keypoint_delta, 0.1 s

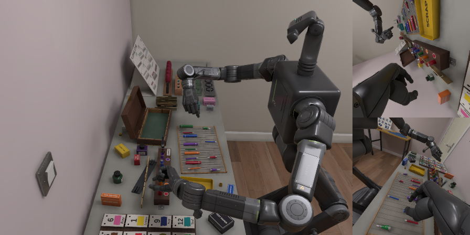R 125 842 1294, 33 94 -9, -11 -5 -99, 6, tips 15 32 124, 15 62 126, 6 43 75, -10 40 66, -22 39 60. L -70 839 810, -88 40 24, -27 -2 -96, 12, tips 15 -28 124, 15 -66 125, 6 -44 74, -10 -40 66, -21 -39 59. Base. Camera 980, 1 56 83, 100 -2 0

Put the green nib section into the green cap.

R532540526488503523495504514t500500501i500500500m500500500r500500500l500500500 L500500500501500504498500496t500500500i500500500m500500500r500500500l500500499 B500500500
